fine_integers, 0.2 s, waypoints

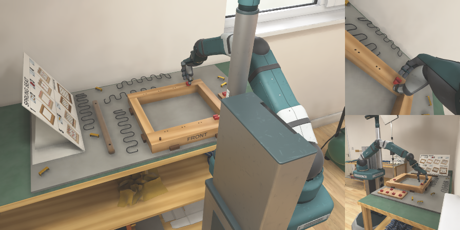R 43 728 89, -1 -1 -100, 1 100 -1, 32, tips 15 23 125, 21 70 125, 4 70 125. Base. Camera -474 -414 830, 28 74 -61, 93 -36 -1
4254,72808,8948,-224,-31292,167,3234,1467,2274,12457,2129,7005,12529,376,7009,12503,0,0,0

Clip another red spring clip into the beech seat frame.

4197,68518,10087,-212,-31278,183,3300,1477,2284,12458,2126,7106,12529,378,7105,12502,-12,0,2
